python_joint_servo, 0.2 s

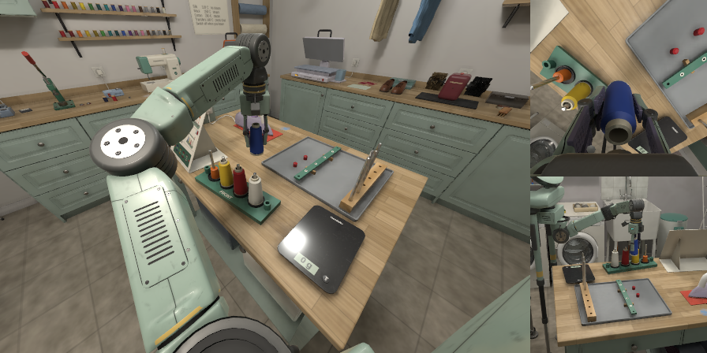R joints -16 115 78 71 69 108 139, 740 -226 1068, 0 -1 -100, -34 -94 1, 43. Torso joints 615. Base. Head -24 40. Camera 234 -34 1355, 70 -31 -64, -40 -91 0
arm.servo_j([-0.281, 2.002, 1.367, 1.246, 1.206, 1.877, 2.424])
arm.gripper.move(0.043)
torso.move(0.615)
base.move(0.000, 0.000, 0.000)
head.move(-0.416, 0.697)

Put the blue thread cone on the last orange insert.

arm.servo_j([-0.358, 2.013, 1.350, 1.182, 1.223, 1.921, 2.555])
arm.gripper.move(0.034)
head.move(-0.414, 0.696)
